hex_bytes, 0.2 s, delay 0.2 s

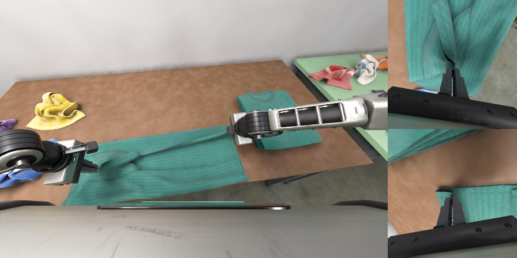R 163 486 288, -5 91 40, 15 41 -90, 4. L -345 442 119, -2 100 9, 14 9 -99, 5. Base. Head 0 58. Camera 1336, 0 85 53, 100 0 0

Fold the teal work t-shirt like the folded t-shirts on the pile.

7FB83F8298877FA809F1C80C8678938CF8077F8F03800800800800800
